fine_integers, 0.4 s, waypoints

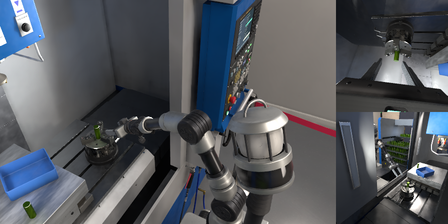R 707 -148 81, 81 -20 -56, 23 97 -2, 72. Camera -105 697 1121, 38 -67 -64, -87 -49 -1
70696,-14819,8103,2394,21533,-1542,7201

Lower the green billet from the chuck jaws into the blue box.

75909,-13171,5862,1857,20360,-1114,7501
